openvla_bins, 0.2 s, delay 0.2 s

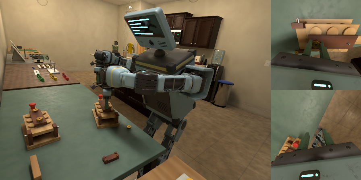R -300 -76 1223, -10 94 31, 25 -28 93, 45. L -183 102 924, -10 94 32, -18 -33 93, 25. Base. Camera 512, 10 -94 -31

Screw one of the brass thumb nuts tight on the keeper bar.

128 128 128 128 128 128 105 128 128 128 120 208 154 0 128 128 128
